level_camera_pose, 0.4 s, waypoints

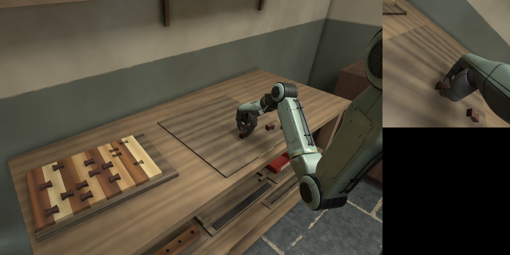R 230 602 872, -3 100 4, -57 -5 82, 8, tips 19 37 149, 21 76 150, 8 52 90, -13 48 80. Base. Camera 649, 0 56 83, 100 0 0
R557650468497600504443495582008t500500500i500500500m500500500r500500500 B500500500

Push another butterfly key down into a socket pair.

R557653468497600504443495582003t500505500i500495500m500499499r500500499
